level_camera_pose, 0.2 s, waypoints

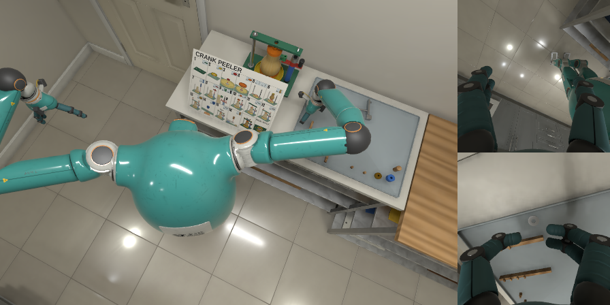R 367 1073 519, 0 100 0, 60 0 80, 35, tips 0 -27 129, 12 26 131, -12 25 131. L -620 855 409, 0 100 0, 100 0 9, 126, tips 0 75 145, 12 -74 147, -12 -74 147. Base. Camera 1131, 0 95 30, 100 0 0
R592768380500600500560500580035t500500500i500500500m500500500 L345714352500600500600500509126t500500500i500500500m500500500 B500500500

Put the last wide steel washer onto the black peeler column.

R592769379500600500559500580035
